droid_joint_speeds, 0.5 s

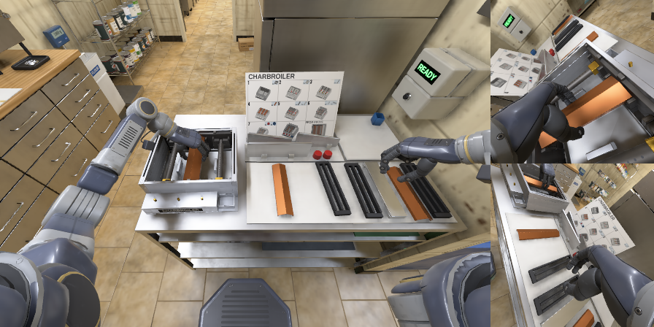R joints 84 58 -48 98 84 -102 -38, 395 -402 237, 0 0 -100, 77 64 0, 26, tips 15 27 125, 24 68 126, 6 67 126, -10 40 66, -21 39 60. L joints 36 60 -57 57 83 -87 -77, 566 192 99, 3 0 -100, -4 100 0, 52, tips 14 -11 125, 24 -78 126, 7 -78 126, -10 -42 56, -22 -42 51. Torso joints 674. Base. Head 0 52. Camera 108 -1 648, 61 0 -79, 0 -100 0

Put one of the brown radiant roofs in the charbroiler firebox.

[0.00, 0.00, 0.00, 0.00, 0.00, 0.00, 0.00, 0.73, 0.000, 0.000, 0.000, 0.000, 0.000, 0.000, 0.000, 0.000, 0.000, 0.000, 0.000, 0.000, 0.000, 0.000, 0.000, 0.00, 0.00, 0.00, 0.01, 0.00, 0.00, 0.00, 0.41, 0.002, 0.008, 0.000, 0.000, -0.011, 0.001, 0.000, -0.010, 0.000, 0.001, 0.001, 0.007, -0.001, 0.000, 0.007, 0.000, 0.000, 0.000, 0.000, 0.00, 0.00]
